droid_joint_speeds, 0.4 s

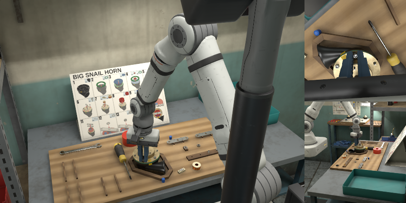R joints -19 29 122 3 30 48, 472 145 942, -1 2 -100, 51 86 1, 8. Torso joints 565. Base. Camera -400 420 1704, 82 -29 -50, -34 -94 -1

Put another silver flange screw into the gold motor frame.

[0.00, 0.00, 0.00, 0.00, 0.00, 0.00, 0.79, 0.000, 0.000, 0.000, 0.000]
